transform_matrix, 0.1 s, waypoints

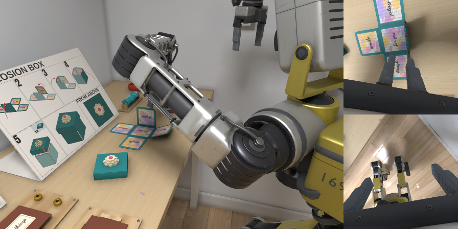R 358 -187 292, 0 0 -100, 0 -100 0, 110. L 507 105 103, 6 21 -98, 22 -96 -19, 21. Base. Camera -167 557 462, 70 -55 -45, -62 -78 0
right matrix: 1.000 0.000 0.000 0.358 0.000 -1.000 0.001 -0.187 0.000 -0.001 -1.000 0.292; gripper: 0.110
left matrix: 0.973 0.221 0.063 0.507 0.204 -0.956 0.212 0.105 0.107 -0.194 -0.975 0.103; gripper: 0.021
base: 0.000 0.000 0.000

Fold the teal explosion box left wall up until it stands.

right matrix: 1.000 0.000 0.001 0.358 0.000 -1.000 0.001 -0.187 0.001 -0.001 -1.000 0.292
left matrix: 0.972 -0.128 0.195 0.474 -0.189 -0.922 0.338 0.097 0.137 -0.365 -0.921 0.101
base: -0.001 0.000 0.000
